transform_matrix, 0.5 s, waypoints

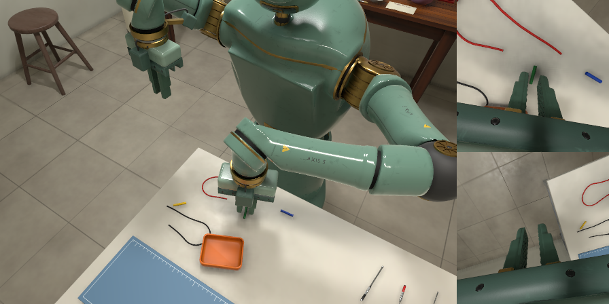R 503 -94 195, 0 0 -100, 0 100 0, 16. L 533 173 27, 0 0 -100, -49 87 1, 15. Camera 829 374 639, -49 -42 -77, -65 76 0
right matrix: -1.000 -0.001 -0.003 0.503 -0.001 1.000 -0.003 -0.094 0.003 -0.003 -1.000 0.195; gripper: 0.016
left matrix: -0.874 -0.485 -0.003 0.533 -0.485 0.874 0.004 0.173 0.000 0.005 -1.000 0.027; gripper: 0.015

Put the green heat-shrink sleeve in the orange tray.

left matrix: -0.874 -0.486 -0.001 0.532 -0.486 0.874 0.003 0.174 0.000 0.003 -1.000 0.010
